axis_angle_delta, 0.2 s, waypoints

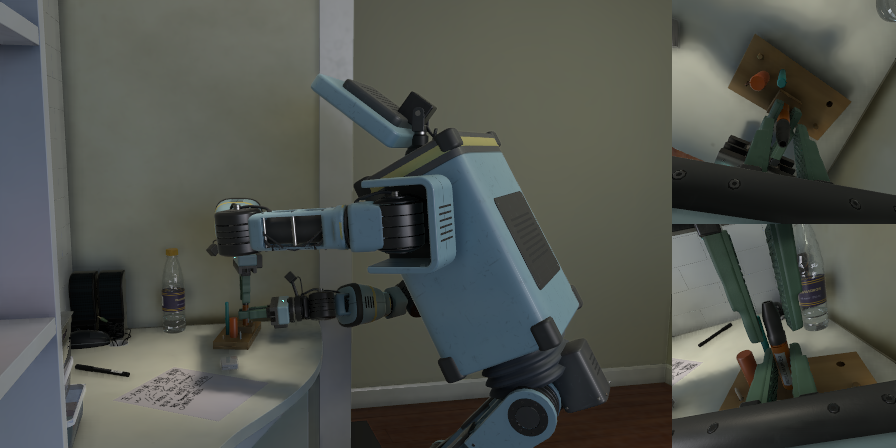R 581 71 68, 84 53 -9, 53 -85 0, 15. L 577 68 113, 0 0 -100, 72 -70 0, 24. Base. Camera -380 1300 506, 48 -87 -13, -87 -49 0

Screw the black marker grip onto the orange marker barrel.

right position: 0.0 0.0 0.0; gripper: 0.0
left position: 0.0 0.0 0.0; rotation: 0.00 0.01 1.00 29.2
